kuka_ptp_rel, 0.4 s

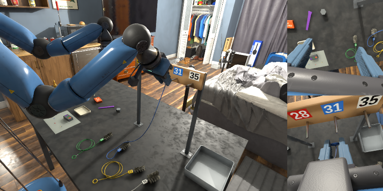R joints 31 28 102 26 -93 -29, 637 -431 392, 68 11 -72, 16 -99 -1, 19. L joints -26 44 72 2 -114 -168, 609 -46 331, 2 -4 -100, -24 -97 3, 94. Torso joints 816. Camera 226 -803 617, 56 68 -47, 78 -63 3

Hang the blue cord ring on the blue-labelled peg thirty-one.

R: PTP_REL {A1 -0.27, A2 1.41, A3 -3.45, A4 -0.17, A5 1.94, A6 -0.69}
R: GRIP(0.0)
L: PTP_REL {A1 -0.08, A2 -0.01, A3 0.06, A4 -0.05, A5 -0.05, A6 0.06}
